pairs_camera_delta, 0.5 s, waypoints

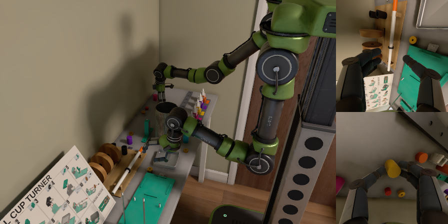R -43 -45 1802, 4 96 29, 21 27 -94, 27, tips 0 -22 145, 12 22 146, -12 22 147. L -73 185 1255, -69 48 55, 66 72 20, 47, tips 0 33 145, 12 -31 147, -12 -31 147. Base. Camera 1751, 2 -85 -53

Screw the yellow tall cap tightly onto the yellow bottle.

R: position x=+0 y=+0 z=+0 grip=-20 thumb thumb_x=+0 thumb_y=+10 thumb_z=-3 index index_x=+0 index_y=-7 index_z=-1 middle middle_x=+0 middle_y=-8 middle_z=-2 | L: position x=+0 y=+0 z=+0 rotation rx=+0.1 ry=+0.0 rz=+0.0 grip=+1 thumb thumb_x=+0 thumb_y=+0 thumb_z=+0 index index_x=+0 index_y=-1 index_z=+0 middle middle_x=+0 middle_y=-1 middle_z=+0
